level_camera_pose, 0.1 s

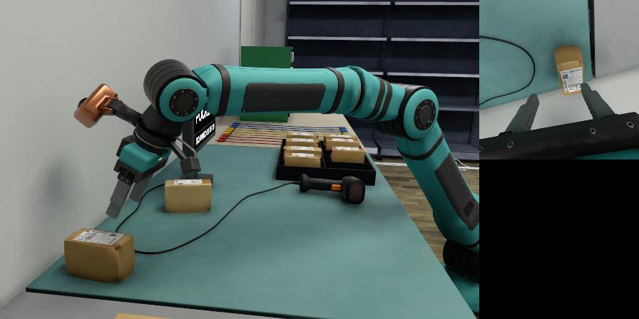R -199 267 698, -43 90 10, -23 0 -97, 71. Camera 1219, 0 26 97, 100 -2 0
R450567425457590510477500403071

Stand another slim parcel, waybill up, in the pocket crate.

R444567418456589510477500403071
